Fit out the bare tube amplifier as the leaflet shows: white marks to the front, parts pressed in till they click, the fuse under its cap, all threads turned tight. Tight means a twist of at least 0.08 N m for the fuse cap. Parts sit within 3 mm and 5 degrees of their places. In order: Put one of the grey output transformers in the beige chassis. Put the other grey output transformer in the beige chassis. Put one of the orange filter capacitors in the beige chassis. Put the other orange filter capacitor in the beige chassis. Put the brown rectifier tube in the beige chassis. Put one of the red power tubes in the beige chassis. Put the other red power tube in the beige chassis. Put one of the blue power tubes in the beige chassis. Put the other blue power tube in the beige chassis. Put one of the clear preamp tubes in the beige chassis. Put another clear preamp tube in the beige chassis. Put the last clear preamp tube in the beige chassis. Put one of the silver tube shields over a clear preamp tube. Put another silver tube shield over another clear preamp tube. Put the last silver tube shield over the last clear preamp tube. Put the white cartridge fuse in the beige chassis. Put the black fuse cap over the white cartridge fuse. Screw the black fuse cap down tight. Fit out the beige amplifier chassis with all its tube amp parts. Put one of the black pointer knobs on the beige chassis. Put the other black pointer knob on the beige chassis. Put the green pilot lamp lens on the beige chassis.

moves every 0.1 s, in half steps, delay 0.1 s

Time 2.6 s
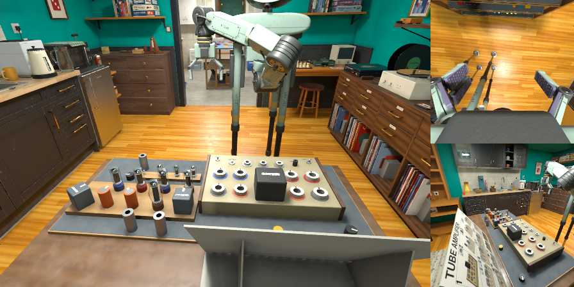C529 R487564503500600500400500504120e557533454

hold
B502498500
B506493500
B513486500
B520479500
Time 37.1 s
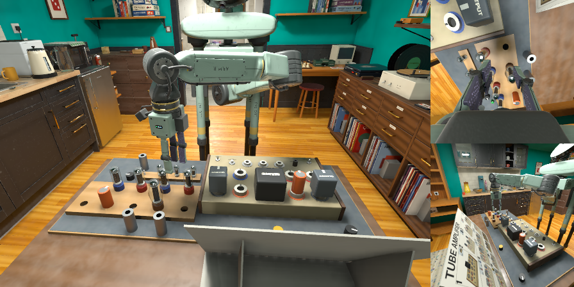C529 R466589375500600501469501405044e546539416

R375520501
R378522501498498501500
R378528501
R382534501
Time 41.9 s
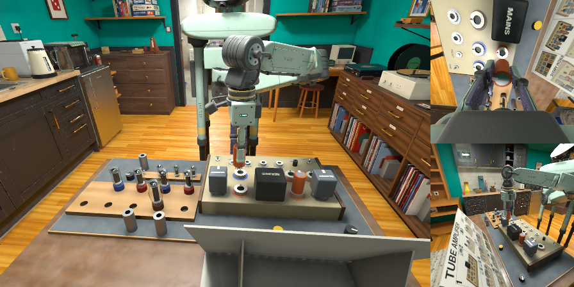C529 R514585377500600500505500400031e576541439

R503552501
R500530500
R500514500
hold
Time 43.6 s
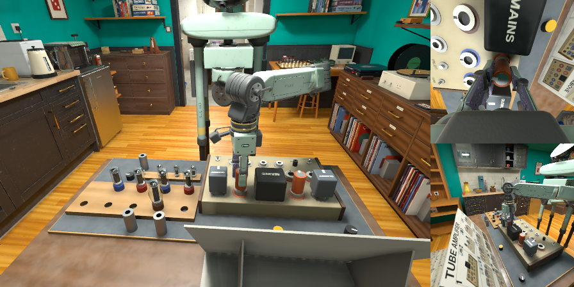C529 R515603377500600500504500400031e580550439

R500522500
hold
R501518502
hold
R501516502
R500508500
R501498502
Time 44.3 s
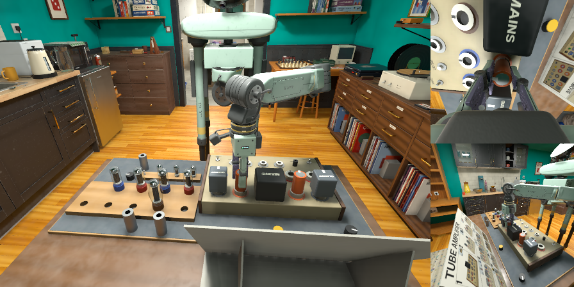C529 R515604377500600500504500400031e580551439

R501496502
hold
hold
R500498500500500500500
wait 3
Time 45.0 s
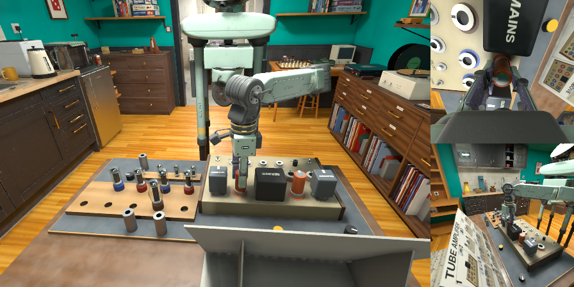C529 R515604377500600500504500400031e580551439

R501500502500500500513
hold
hold
hold
hold
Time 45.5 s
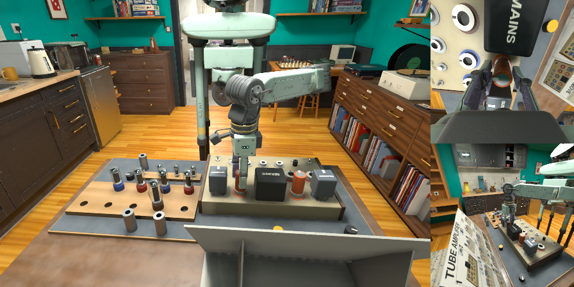C529 R515604377500600500504500400044e581551439

hold
R500492500
R500472500
R497452499
R490440499500502500500
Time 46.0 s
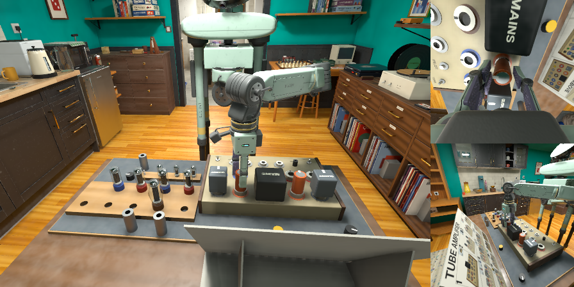C529 R515601377500600500505500400044e580550440

R470438498500506500500
R435446494500512500500
R403460493500518500505
R382474489500526500500
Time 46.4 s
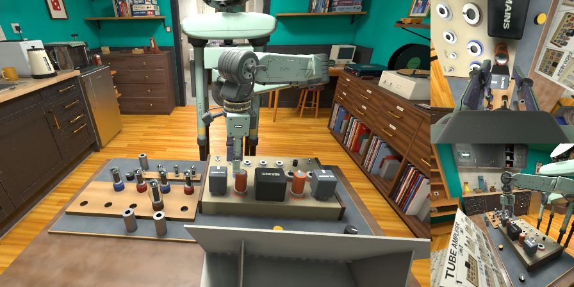C529 R509589377500600500500500400044e575544436

R378486490500530500508
R371494491500532500500
R371502491500530500509
R378512490498528501500
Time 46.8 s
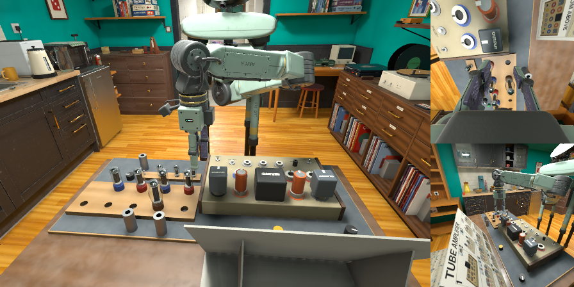C529 R482585374500600500479500402048e557541422

R389524492498524501500
R413534493498518501500
R440538495498512501500
R472532497
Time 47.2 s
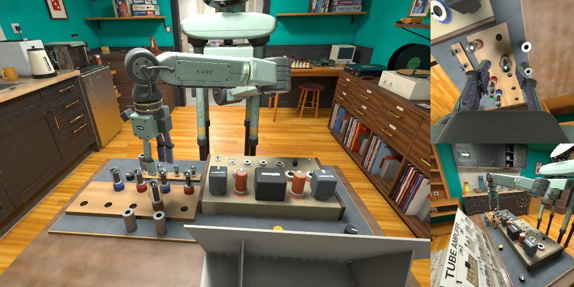C529 R458589373501600500462501408053e538543412

R490524499
R500512500
R502504499501500502500
R502500499
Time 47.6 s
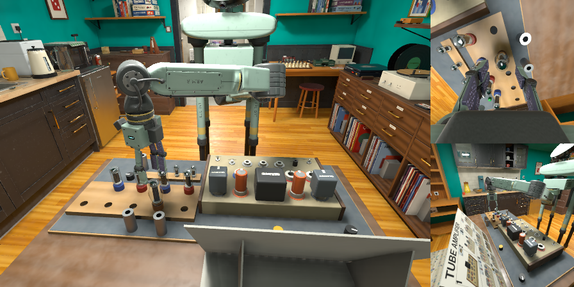C529 R454594372501600500460500409053e535545410

hold
R500506500
R500518500
R501538502500502500500
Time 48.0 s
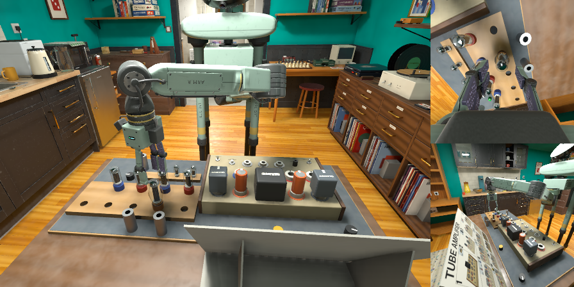C529 R455595372500600500459500409053e536546410

R501560502
R500572500
R500566500
R500552500
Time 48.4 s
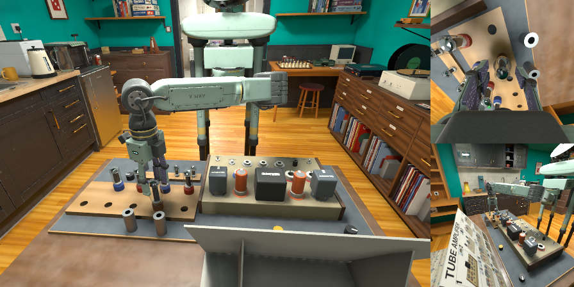C529 R455606372500600500459500409053e537551409

R500534500
R500518500500500500460
R500508500500500500460
R500502500500500500460
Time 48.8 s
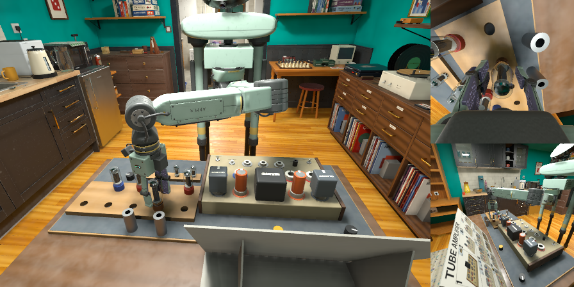C529 R455614372500600500459500409053e538555408

R500500500500500500460
R500500500500500500460
R500500500500500500490
R500500500500500500490
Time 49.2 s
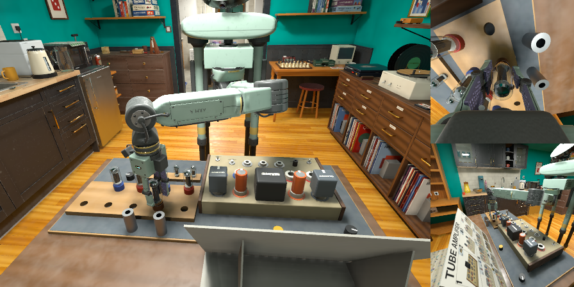C529 R455615372500600500459500409039e538555408

R500500500500500500490
R500492500
R500476500
R501450502
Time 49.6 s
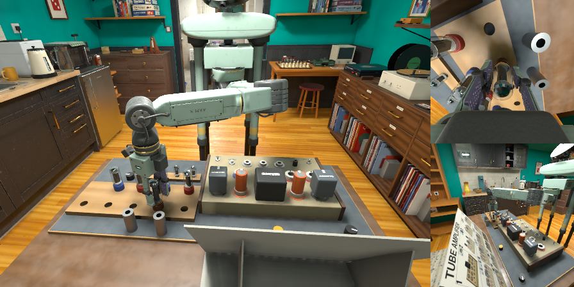C529 R455614372500600500459500409038e538555408

R503418501
R514398503500502500500
R535396511500506500500
R560406517500508500500
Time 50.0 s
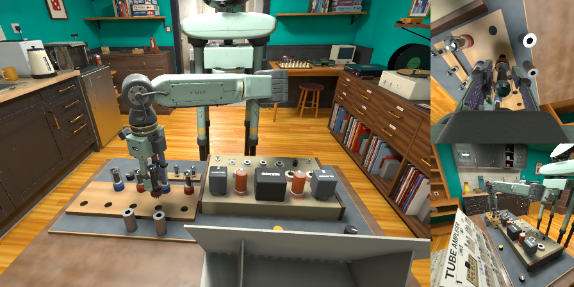C529 R456599373500600500458500409038e538547410

R583426523500510500500
R600438527502514499500
R608454529502516499500
R615464532502518499500
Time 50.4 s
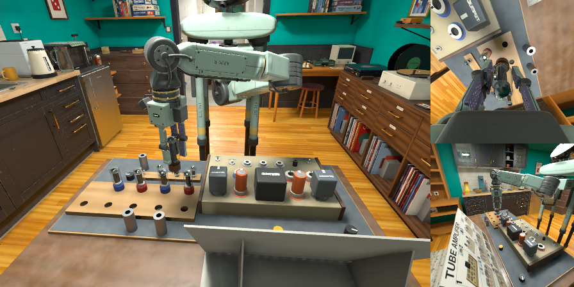C529 R472581378499600499451499413038e551541418

R616476531502520499500
R616486531502520499500
R620496533502520499500e581506576
R622504532502522499500e577500589
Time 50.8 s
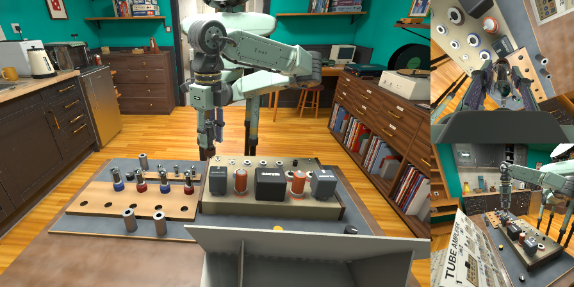C529 R497575384499600499439499420038e570542431

R619512531501520497500e570508588
R615526532502518499500e563508593
R606540530502516499500e557518587
R589550524502512499500e545516578
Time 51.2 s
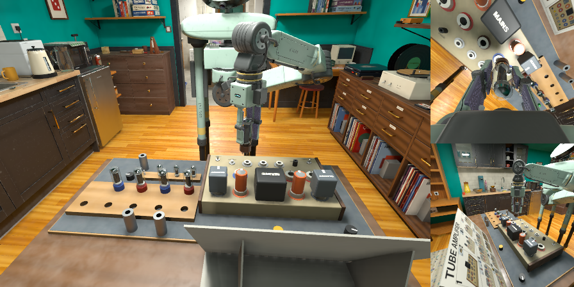C529 R522578391500600499428499430038e585544451

R563558517502508499500e529510562
R537554510e518512536
R515538505
R503524501
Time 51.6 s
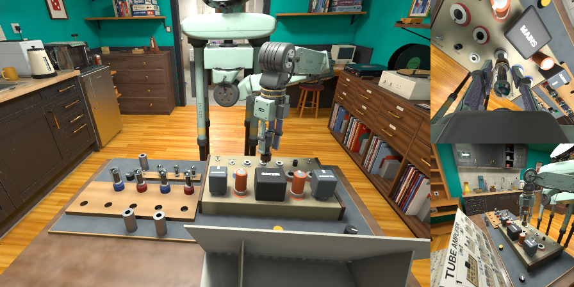C529 R536589395500600500424500435038e592547464

hold
R500502500
hold
hold
R500512500500502500500
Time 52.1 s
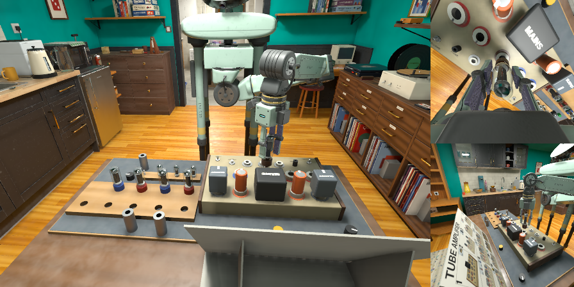C529 R537592396500600500424500435038e593549464

R500524500
R500526500
R500520500
R500516500
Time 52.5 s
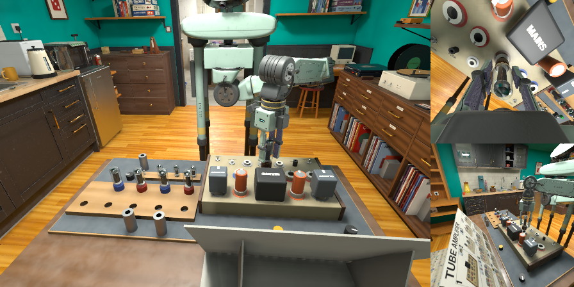C529 R537596396500600500423500436038e594551464

R502514499
R502514499
R500514500
R498516501
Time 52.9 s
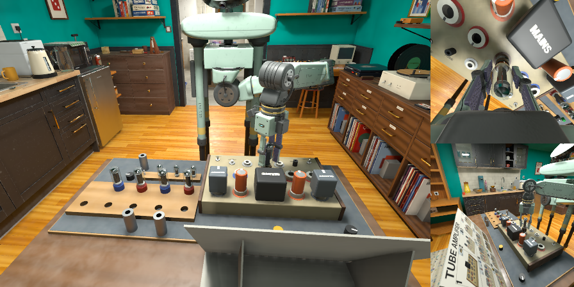C529 R537600395500600500424500436038e594552464

R500516500
R500516500
R500518500
R500520500
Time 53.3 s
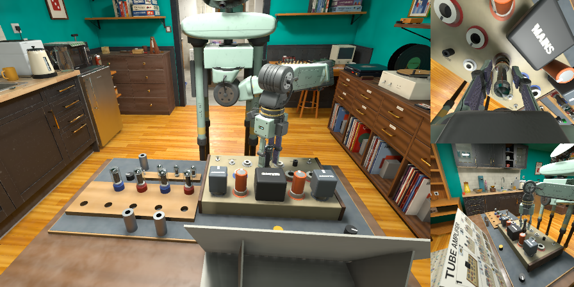C529 R537601396500600500424500436038e594553464

hold
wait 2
R501508502500502500500
R501498502
R501496502
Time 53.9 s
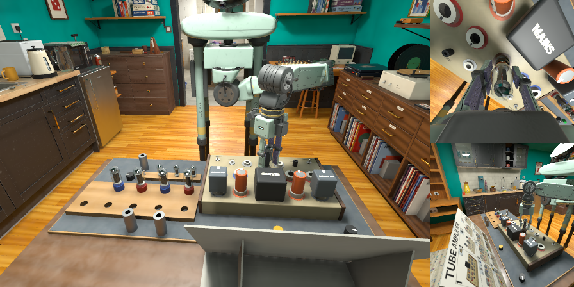C529 R537601396500600500423500436038e594553464

hold
hold
R500498500500500500500
hold
hold
hold
R500500500
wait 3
R500500500500500500514
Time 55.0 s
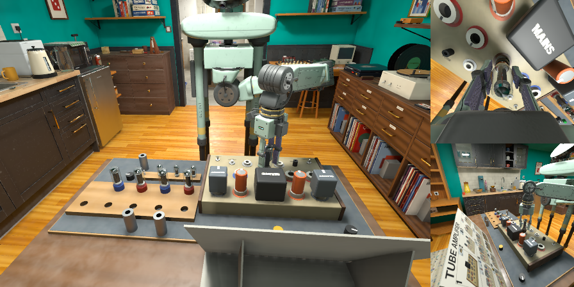C529 R537601396500600500424500436038e594553464

hold
hold
hold
hold
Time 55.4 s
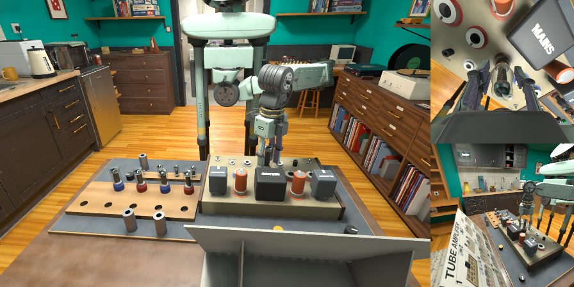C529 R537601395500600500424500436052e594553464

hold
R500494500
R500476500
R500452500
R500426500
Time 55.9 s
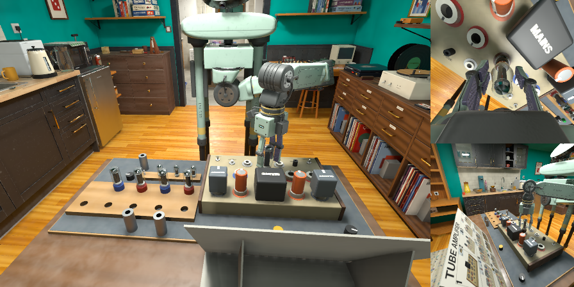C529 R537599395500600500424500436053e594552464

R493412500500502500500
R473424498500508500500
R447446495500516500496
R416470491500528500500
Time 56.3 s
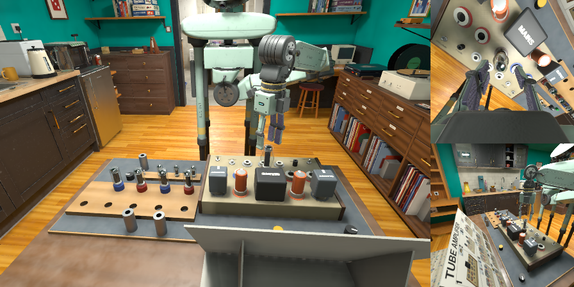C529 R535583395500600500422500438053e591545462

R391488488500538500494
R382504489500544500500e449488419
R389516489500544500496e448494424
R392524490501546502500
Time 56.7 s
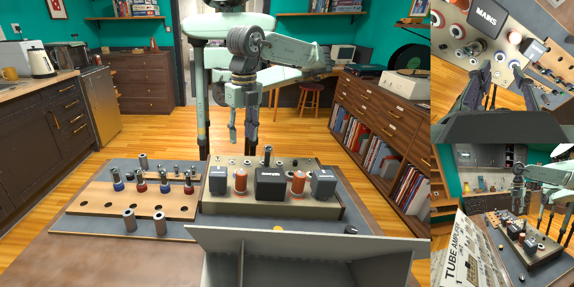C529 R513579393500600500409500460045e582541447

R391532488501546502500
R391542488500542500500
R395550491498536501500
R413554493499528503500
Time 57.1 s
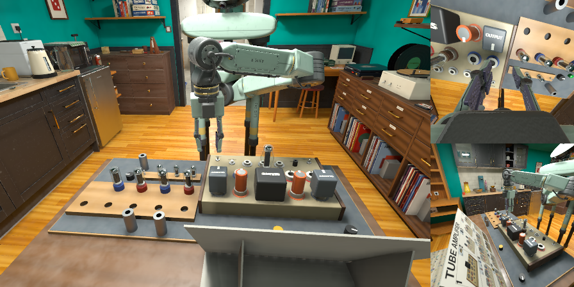C529 R490586391501600501400501492042e568543430

R440552495499518503500
R469542496498510501500
R489528497
R498514501
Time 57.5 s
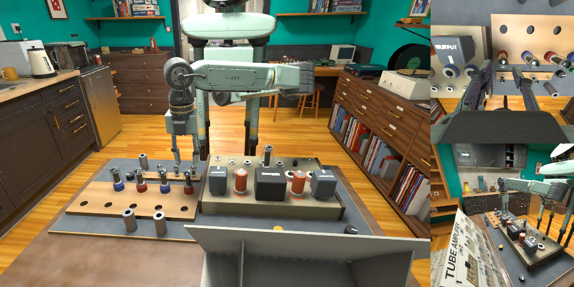C529 R476596389501600500400501508042e559547421

hold
hold
R502502499
R502516499
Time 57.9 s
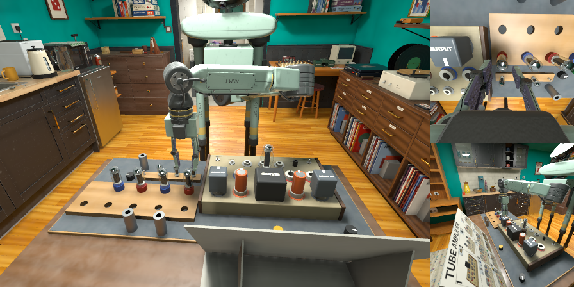C529 R475598389500600500400500508042e560548420

R500534500
R500550500
R500556500
R500544500
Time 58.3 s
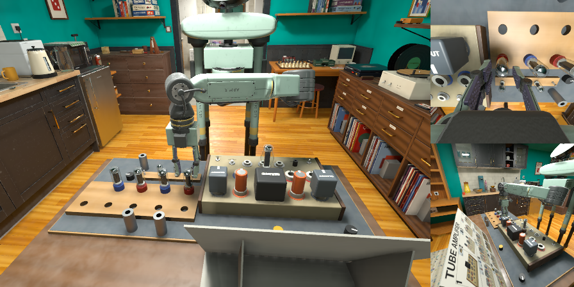C529 R476606389500600500400500508042e560551420

R500526500500498500460
R501514502500498500460
R500504500500500500460
hold
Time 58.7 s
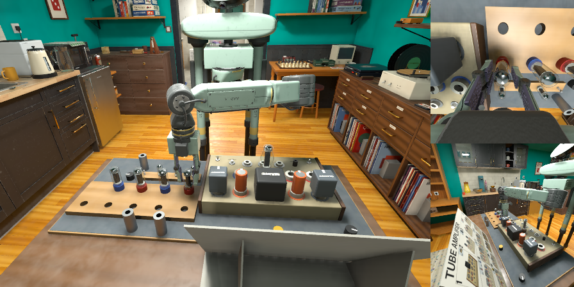C529 R476612389500600500400500507034e561554419

hold
hold
hold
hold
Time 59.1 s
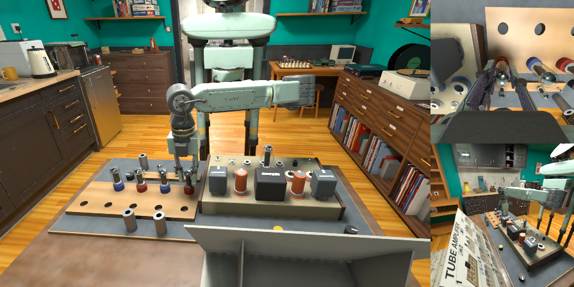C529 R476612389500600500400500507027e561554419

R500496500
R500480500
R500458500
R500424500
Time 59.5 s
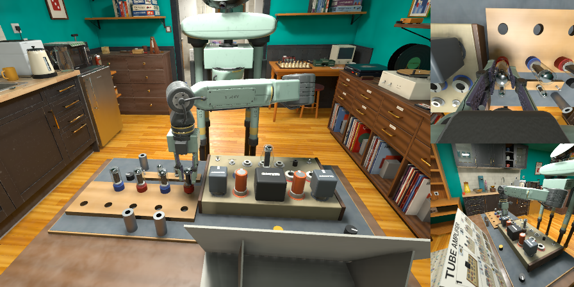C529 R476609389500600500400500507027e561554419

R503398501
R515388502500498500500e499444522
R533394500500494500500
R562404501500488500500
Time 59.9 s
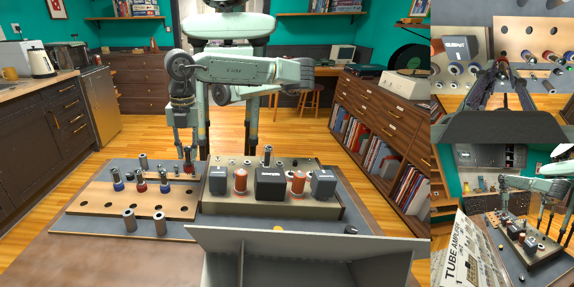C529 R478587390500600500400500506027e560545422

R587420502502484499500
R603434502502480499500
R611446503502474499500
R618456504502470499500
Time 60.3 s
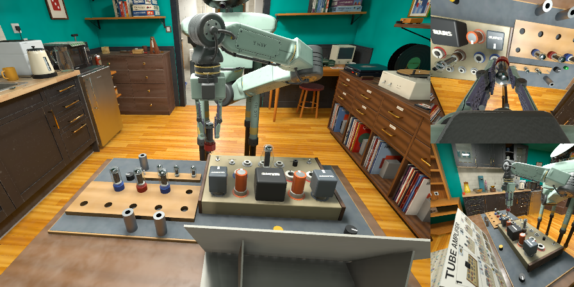C529 R497571390500600500400500493027e569538433

R623466503500470500500e556496574
R623476503500468500500e550498572
R627482503502466499500e546504570
R624490502501466497500e539506565
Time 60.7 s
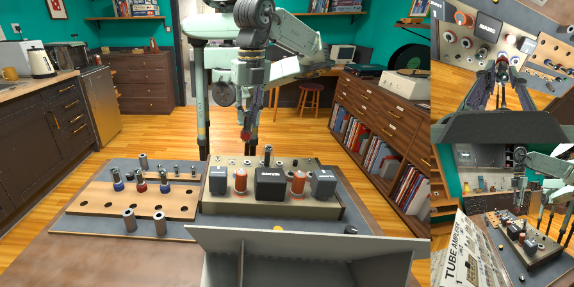C529 R523564391499600500405499470027e581538448

R624498502501468497500e530486578
R628506504502468499500e527486580
R621514504500470500500e526506559
R617530502499474498500e526522550
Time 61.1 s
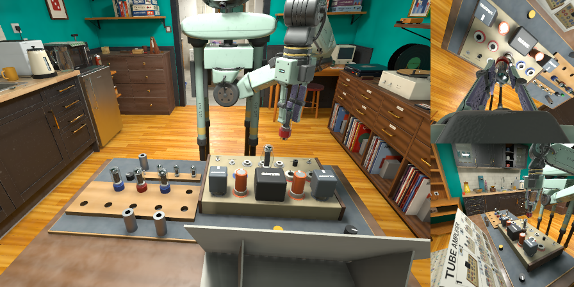C529 R550564392499600500414499448027e588537464

R613548502499476498500
R584564502499484498500
R555576501499490498500e513514532
R528576499e507504526
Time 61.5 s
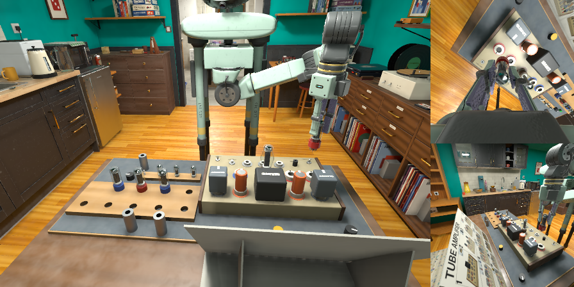C529 R571575393499600500423499436027e594544474

R510570501e509516518
R500552500500500500500
R500532500
R498514501
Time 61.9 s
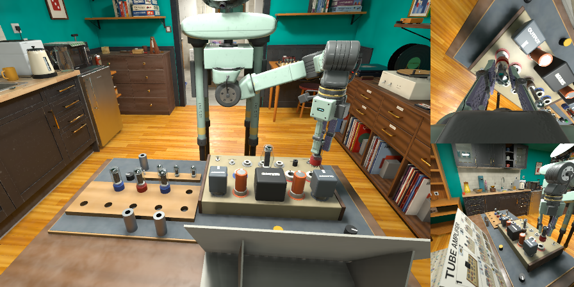C529 R573588393500600500424500435027e596546478

hold
R500500500
hold
R500502500
R500512500499502498500
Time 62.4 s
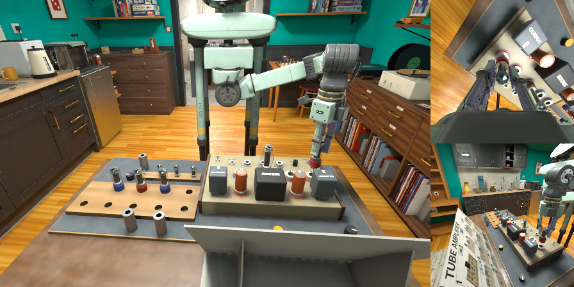C529 R573589393500600500424500435027e596547478

R500524500501504497500
R500526500
R499520498
R500516500
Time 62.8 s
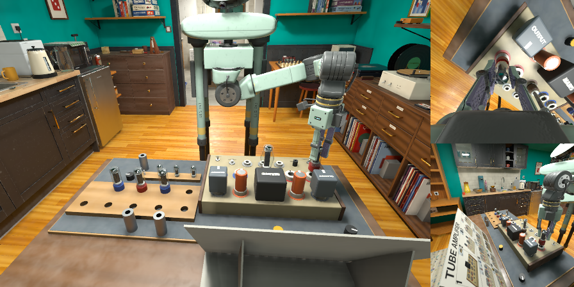C529 R573594393501600501423501436027e597549478

R500516500
R500516500
R500514500
R500514500
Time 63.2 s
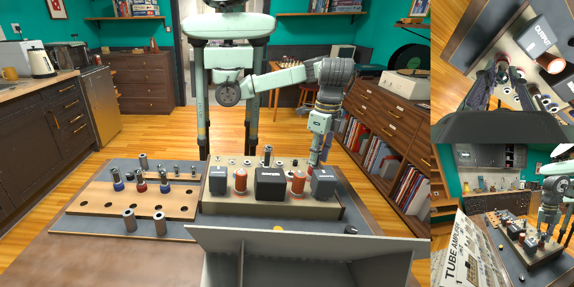C529 R573597393501600500423501436027e597551478

R500514500
R500514500
R502518499
hold
